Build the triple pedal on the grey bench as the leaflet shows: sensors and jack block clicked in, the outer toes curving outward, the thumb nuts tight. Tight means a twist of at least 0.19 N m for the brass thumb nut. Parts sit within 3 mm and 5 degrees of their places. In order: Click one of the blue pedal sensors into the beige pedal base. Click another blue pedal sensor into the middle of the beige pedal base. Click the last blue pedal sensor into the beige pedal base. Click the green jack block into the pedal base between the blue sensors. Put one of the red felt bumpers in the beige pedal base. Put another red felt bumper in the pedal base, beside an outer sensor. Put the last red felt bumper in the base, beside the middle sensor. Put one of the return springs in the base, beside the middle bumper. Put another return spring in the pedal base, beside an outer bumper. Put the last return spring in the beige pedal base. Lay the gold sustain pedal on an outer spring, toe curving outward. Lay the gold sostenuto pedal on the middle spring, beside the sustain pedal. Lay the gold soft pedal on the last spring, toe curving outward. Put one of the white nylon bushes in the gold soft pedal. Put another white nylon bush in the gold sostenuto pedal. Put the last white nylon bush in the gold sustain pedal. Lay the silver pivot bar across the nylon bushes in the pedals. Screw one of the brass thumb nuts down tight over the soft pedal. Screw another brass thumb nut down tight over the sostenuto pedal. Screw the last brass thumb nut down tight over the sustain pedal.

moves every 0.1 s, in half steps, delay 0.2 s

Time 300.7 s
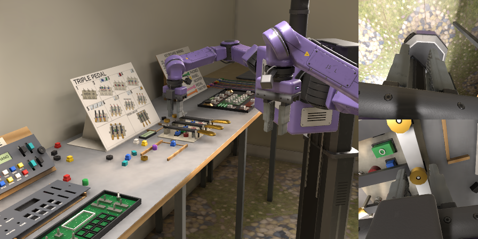C517 R499637695500600500407500536033e563573748 L563588499500600500424500566027e635574490

R500500500500390500500
R500500500500390500500
R500500500500390500500
R500500500500390500500
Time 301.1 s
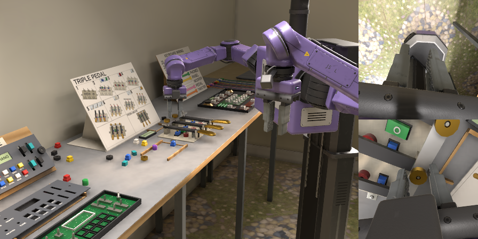C517 R499637695500600500405500468033e563573748 L563588499500600500424500566027e635574490

R500500500500394500500
R500500500500414500500
R500500500500438500500
R500500500500466500500
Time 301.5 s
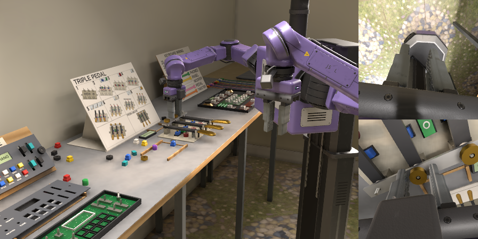C517 R499637695500600500440500420033e563573748 L563588499500600500424500566027e635574490

hold
hold
hold
R500500500500524500481
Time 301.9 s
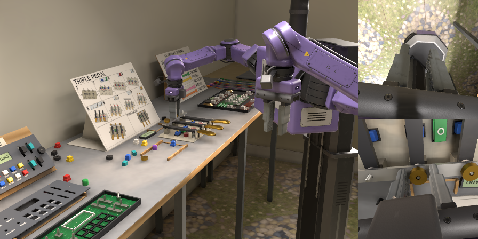C517 R499637694500600500466500406033e563573748 L563588499500600500424500566027e635574490

R500500500500548500500
R500500502500568500500
R500500500500574500500
R500500500500576500500
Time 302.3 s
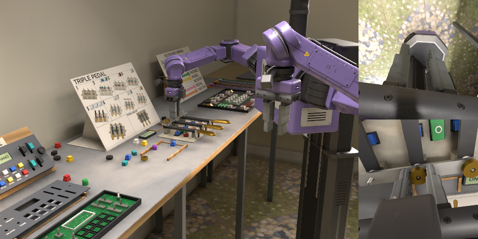C517 R499637695500600500449500414025e563573748 L563588499500600500424500566027e635574490

R500500500500576500500
R500500500500572500500
R500500500500568500500
R500500500500566500500
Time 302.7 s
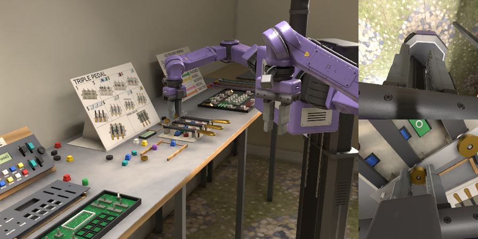C517 R499637695500600500418500442025e563573748 L563588499500600500424500566027e635574490

R500500500500566500500
R500498500500566500500
R500498500500566500500
R500498500500566500500
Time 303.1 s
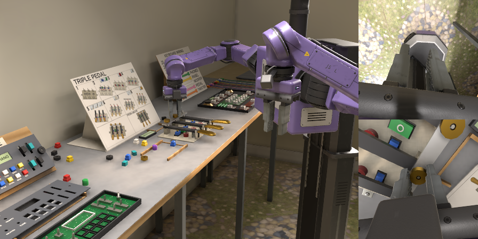C517 R499637695500600500402500482025e563573748 L563588499500600500424500566027e635574490

R500498500502566500500
R500498500502566500500
R500498500500566500500
R500498500500566500500
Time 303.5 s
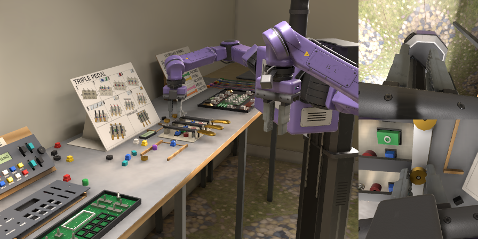C517 R499637695500600500404500529025e563573748 L563588499500600500424500566027e635574490

R498498500500564500500
R498498500500558500500
R498498500500548500500
R498498500500530500500
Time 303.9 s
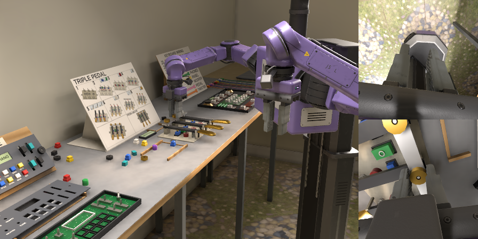C517 R499637695500600500421500561025e563573748 L563588499500600500424500566027e635574490

hold
hold
hold
R498498500500476500510
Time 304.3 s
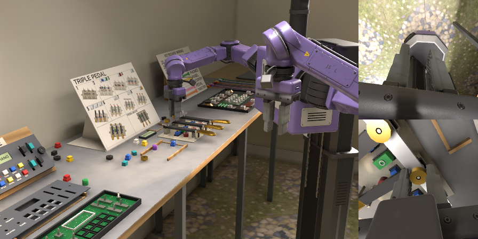C517 R499637695500600500436500577025e563573748 L563588499500600500425500566027e635574490

R498498500500450500508
R500500500500420500500
R502502500500404500500
R502500500500394500500
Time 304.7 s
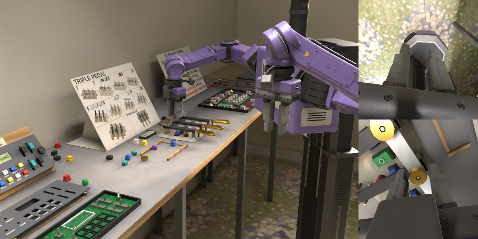C517 R499637695500600500427500568033e563573748 L563588499500600500424500566027e635574490

R500500500500390500500
R500500500500390500500
R500500500500390500500
R500500500500390500500
